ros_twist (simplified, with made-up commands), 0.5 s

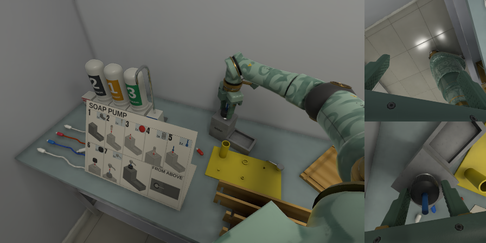R 498 -471 146, -1 0 -100, -97 24 1, 51. L 471 392 360, 0 0 -100, 0 -100 0, 110. Base. Camera 103 -39 655, 61 -34 -72, -49 -87 0

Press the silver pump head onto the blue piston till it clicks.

right_twist: {linear: {x: 0.000, y: -0.003, z: 0.050}, angular: {x: 0.00, y: -0.01, z: -0.03}}
right_gripper: {position: 0.051}
left_twist: {linear: {x: 0.000, y: 0.000, z: 0.000}, angular: {x: 0.00, y: 0.00, z: 0.00}}
left_gripper: {position: 0.110}
cmd_vel: {linear: {x: 0.000, y: 0.000}, angular: {z: 0.000}}
